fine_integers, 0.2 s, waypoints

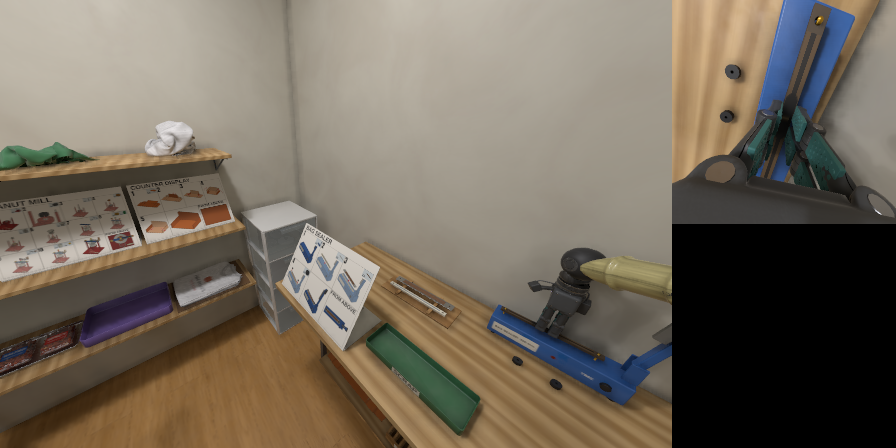R 878 -282 105, -1 0 -100, 95 -32 -1, 16. Camera 130 45 688, 78 45 -43, 50 -87 0
87802,-28187,10530,-25445,-18359,137,1551

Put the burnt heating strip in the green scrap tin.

87223,-27561,12707,-25447,-18367,136,945
